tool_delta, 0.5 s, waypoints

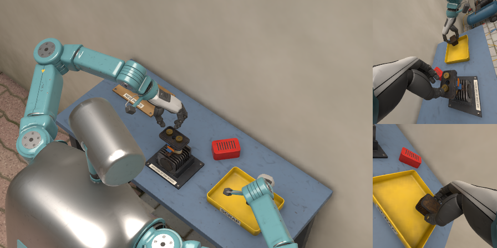R 239 1609 997, 1 100 0, 43 0 90, 36, tips 15 22 124, 20 72 125, 4 72 125. L -36 1480 1187, 1 100 0, -100 1 2, 26, tips 15 -27 125, 21 -67 126, 4 -68 125. Base. Camera 1680, 1 78 63, 100 -1 0

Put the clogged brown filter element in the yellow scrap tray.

R505498540499500499485t501523494i500484496m500491498 L500500500500500500501t500500500i500500500m500500500 B500500500
